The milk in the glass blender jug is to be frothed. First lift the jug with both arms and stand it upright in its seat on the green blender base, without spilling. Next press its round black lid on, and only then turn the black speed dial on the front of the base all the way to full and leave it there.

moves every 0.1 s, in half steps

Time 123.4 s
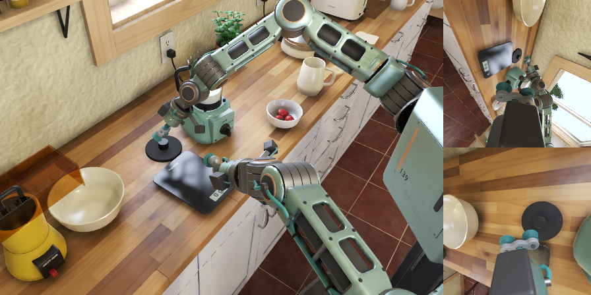C544 R454700472445584495531526591040e547615496 L499661399449557564464418544040e559629298

R459528545522488471500
R465528543520486470500
R471528542517486469500
R482528536513484471500
R489528529510484473500
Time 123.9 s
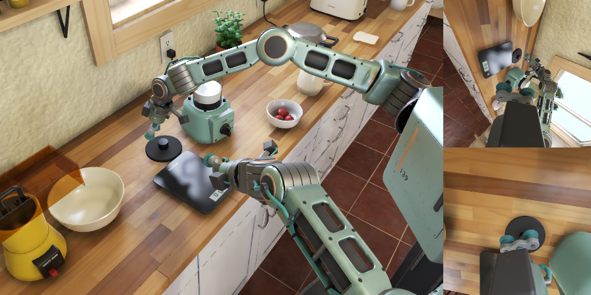C544 R447708483471596502522504597040e536628478 L498661399449557564464418544040e559629298

R495522519509486479500
R498516508505490485500
hold
hold
R503498501500500500500
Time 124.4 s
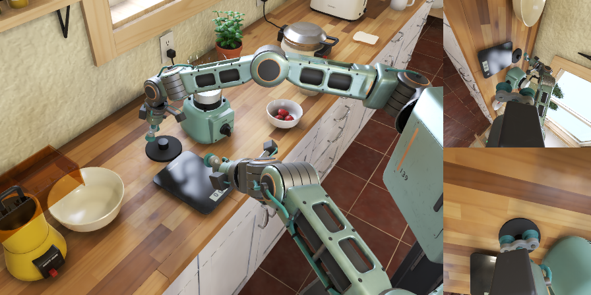C544 R446711484479598504516500599040e533638471 L498661399449557564464418544040e559629298

hold
R499506498
R494534497
R490562494500500500460
R493562495
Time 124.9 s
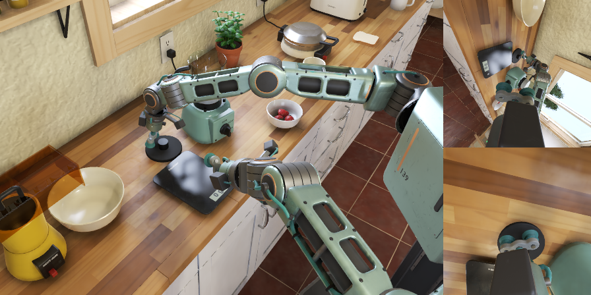C544 R445719483480598503516500599040e532645469 L499661399449557564464418544040e559629298

R496546498
R500528500
R503522501
R503516501
hold
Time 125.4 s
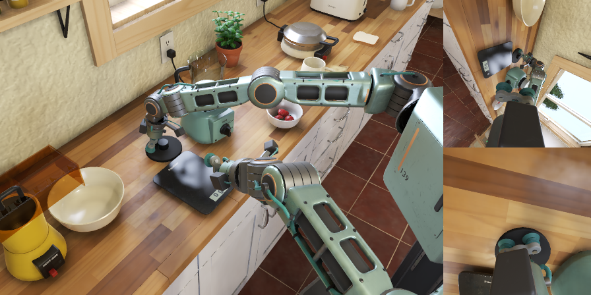C544 R445725483480598503516500599000e532653468 L499661399449557564464418544040e559629298

hold
R500506500
hold
hold
hold
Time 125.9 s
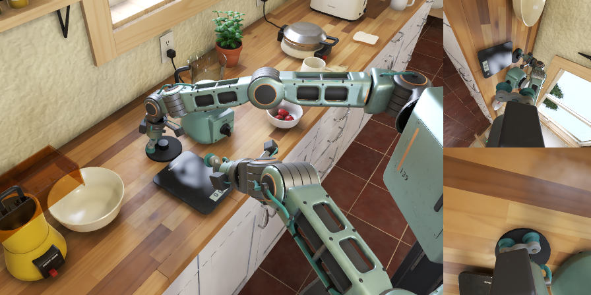C544 R445725483480598503516500599000e532654468 L499661399449557564464418544040e559629298

hold
hold
hold
hold
R501490495503486498540
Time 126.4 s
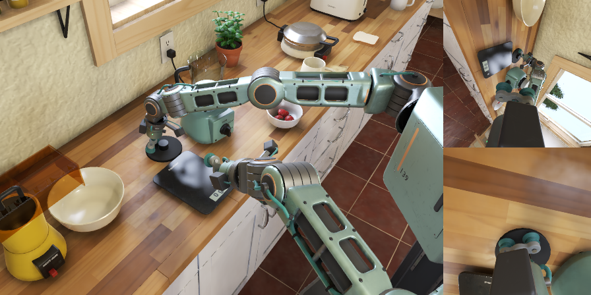C544 R445725483480598503515500599000e532654468 L499661399449557564464418544040e559629298

R503474489504472495500
R501468486504464495500
R502474487507464496500
R503484489507464496500
R503492489504466495500
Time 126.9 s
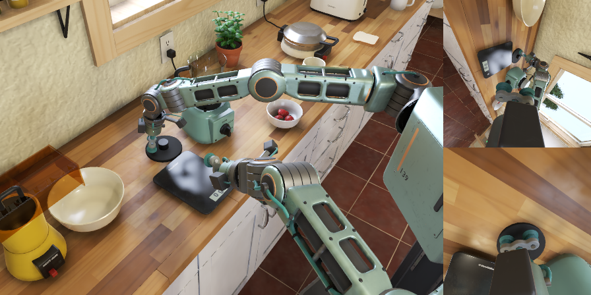C544 R446719480483598503483494598040e532647467 L499661399449557564464418544040e559629298

R504500491504466495500
R504502491504464495500
R507500492504464495500
R507500492504466495500
R507504492504466495500
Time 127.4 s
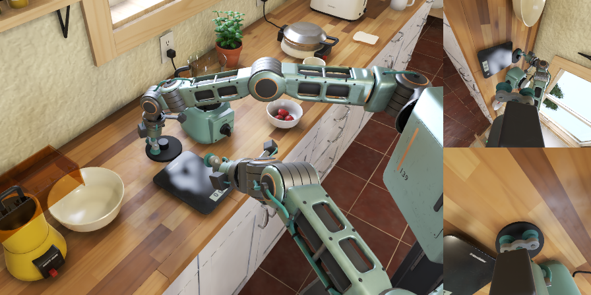C544 R447719478487599502452492588040e532646467 L499661399449557564464418544040e559629298

R507512492504468495460
R504520495501480497500
R502524499500492500500
R500524500
R500520500
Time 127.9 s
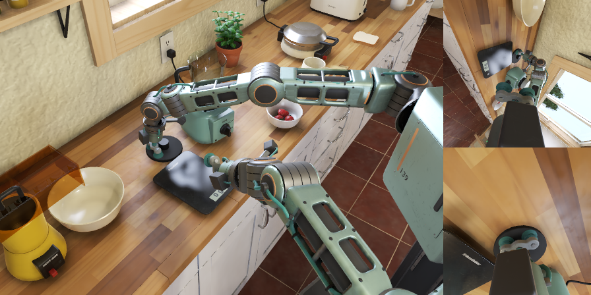C544 R447724476488599502441491580000e532649466 L499661399449557564464418544040e559629298

R502518499
hold
hold
hold
R501490502498508501500
